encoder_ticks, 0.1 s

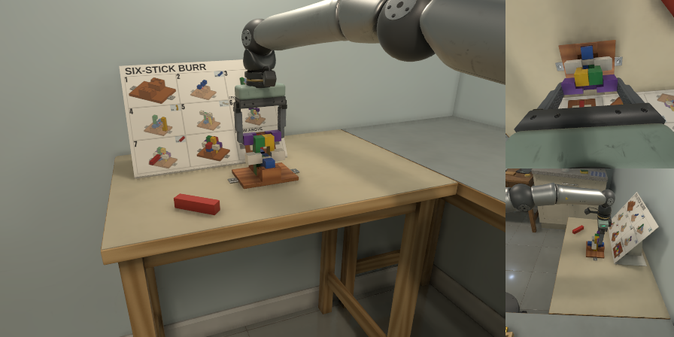R joints 13 72 32 29 -31 83 -159, 768 -74 104, 0 0 -100, 33 94 0, 95. Torso joints 507. Camera 130 430 335, 75 -56 -37, -61 -79 -3
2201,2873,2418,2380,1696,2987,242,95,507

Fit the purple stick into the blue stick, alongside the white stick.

2202,2875,2417,2384,1696,2981,243,85,507
